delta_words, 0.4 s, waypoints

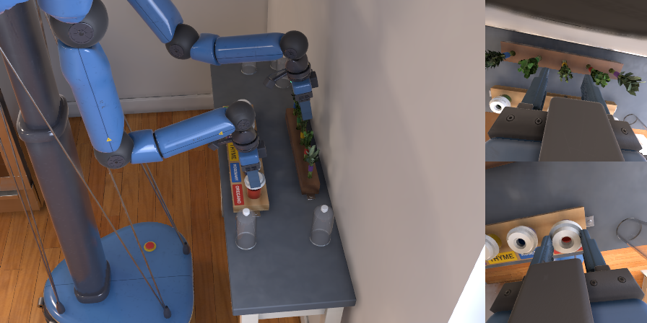R 34 1197 1144, 17 99 1, 9 0 -100, 46. L 183 1115 1337, 21 98 2, 9 0 -100, 54. Base. Camera 2147, 0 71 71, 100 0 0

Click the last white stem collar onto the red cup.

R left 1 down 1 away 2 tipaway 0 close 8 L down 1 B500500500
